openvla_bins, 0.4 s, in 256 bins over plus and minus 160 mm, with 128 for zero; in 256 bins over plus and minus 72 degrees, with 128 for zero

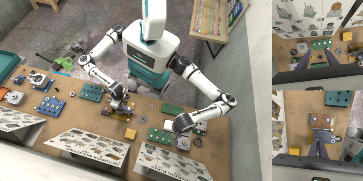R -113 111 1044, -2 47 88, 33 -83 45, 11. L 197 254 864, -2 47 88, -96 -24 11, 60. Base. Camera 1090, 2 -47 -88

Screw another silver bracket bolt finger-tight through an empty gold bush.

128 128 128 128 128 129 52 128 128 128 128 128 128 119 128 128 128
